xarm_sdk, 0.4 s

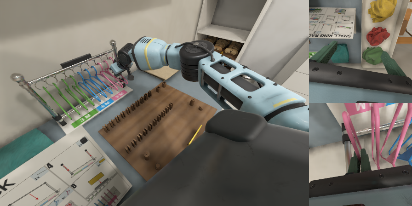R 804 -239 141, 62 15 -77, -23 97 0, 5. L 315 443 461, 0 0 -100, 0 100 0, 110. Base. Head -37 47. Camera 189 -48 538, 54 -41 -73, -61 -80 0
right.set_servo_cartesian([804.1, -239.5, 140.7, 179.9, 39.5, -166.6])
right.set_gripper_position(36)
left.set_servo_cartesian([314.6, 443.4, 461.2, 179.9, 0.2, -180.0])
left.set_gripper_position(850)
base.move(0.0, 0.0, 0.0)
head.move(-37.3, 46.9)

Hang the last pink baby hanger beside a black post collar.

right.set_servo_cartesian([805.2, -240.1, 137.2, 180.0, 39.6, -166.6])
right.set_gripper_position(0)
left.set_servo_cartesian([314.4, 443.3, 461.3, 180.0, 0.2, -180.0])
